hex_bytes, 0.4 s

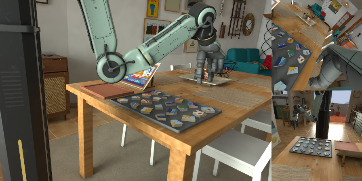R 291 160 790, 0 100 -1, 73 0 68, 42, tips 19 13 149, 20 96 150, 7 52 89, -13 48 79. Base. Camera 371, 1 27 96, 100 -5 0

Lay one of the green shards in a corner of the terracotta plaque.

C86ACA9D5811809628A64800800800800800800800800800800800800800800800
